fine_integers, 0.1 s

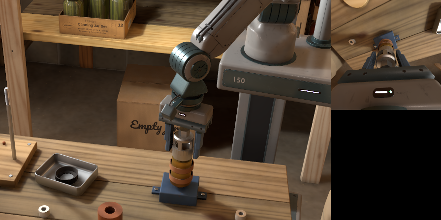R 557 -144 137, 1 0 -100, -15 -99 0, 57. Base. Camera 1580 41 879, -83 -19 -52, -25 97 5
55740,-14444,13719,31285,-2389,124,5735,0,0,0

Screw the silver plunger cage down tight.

55770,-14382,13799,30963,4974,119,5734,-1,0,-4
